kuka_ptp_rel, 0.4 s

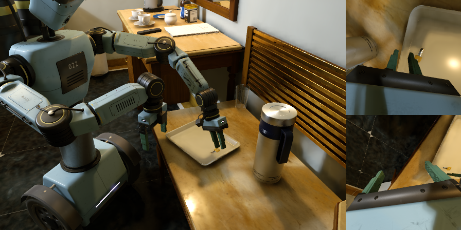R joints 78 13 -75 81 -103 100 -115, 486 -30 188, 0 0 -100, 0 100 0, 110. L joints 87 21 -122 54 105 -36 97, 659 187 60, 40 -18 -90, -82 37 -44, 27. Torso joints 10. Camera 936 -677 770, -42 74 -53, 88 48 -3

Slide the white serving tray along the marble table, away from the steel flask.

L: PTP_REL {A1 -1.28, A2 -0.60, A3 0.89, A4 -2.19, A5 0.58, A6 -0.19, A7 -1.75}
